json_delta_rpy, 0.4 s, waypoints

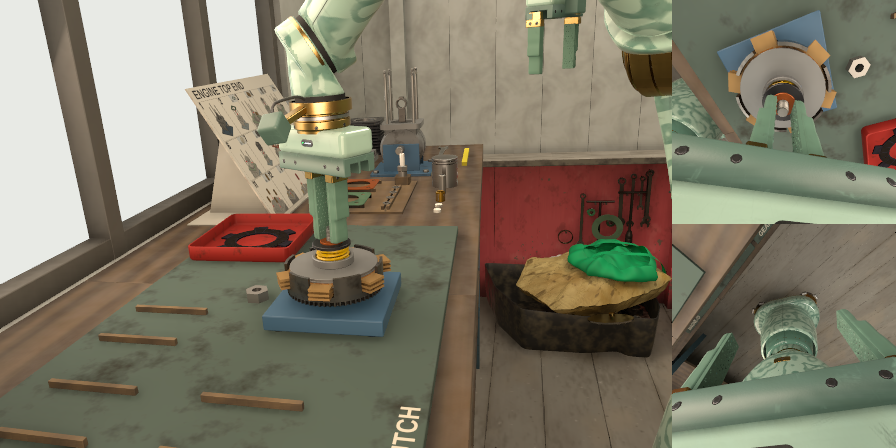R 407 -64 1023, 0 0 -100, 0 -100 0, 110. L 414 467 874, 0 1 -100, 100 -1 0, 18. Base. Camera -60 895 1081, 70 -65 -30, -69 -72 -7

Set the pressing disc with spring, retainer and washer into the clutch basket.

{"right": {"position": {"x": 0.0, "y": -0.1, "z": 0.0}}, "left": {"position": {"x": -3.3, "y": 1.8, "z": 1.4}}}
